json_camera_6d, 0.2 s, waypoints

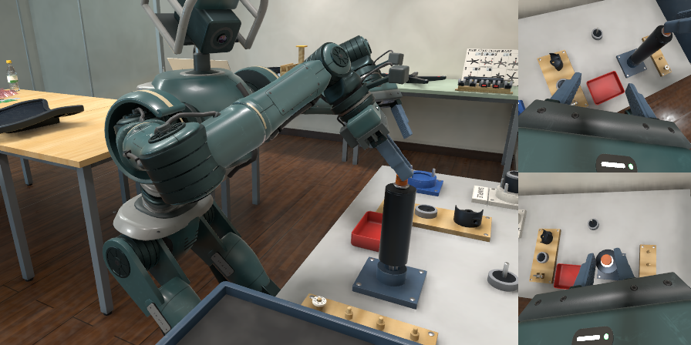R 238 -8 702, 63 77 10, -24 32 -92, 33. L 277 -80 898, 30 91 -28, -89 17 -42, 80. Base. Camera 1245, -1 -94 -35
{"right": {"position": [0.238, -0.008, 0.702], "rotation": [0.742, -0.549, -0.385, -0.241, 0.317, -0.917], "gripper": 0.033}, "left": {"position": [0.277, -0.080, 0.898], "rotation": [0.336, -0.378, -0.863, -0.892, 0.167, -0.420], "gripper": 0.080}, "base": [0.000, 0.000, 0.000]}

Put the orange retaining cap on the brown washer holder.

{"right": {"position": [0.238, 0.000, 0.704], "rotation": [0.742, -0.549, -0.385, -0.242, 0.316, -0.917], "gripper": 0.033}, "left": {"position": [0.277, -0.080, 0.898], "rotation": [0.336, -0.378, -0.863, -0.892, 0.167, -0.420], "gripper": 0.080}, "base": [0.000, 0.000, 0.000]}
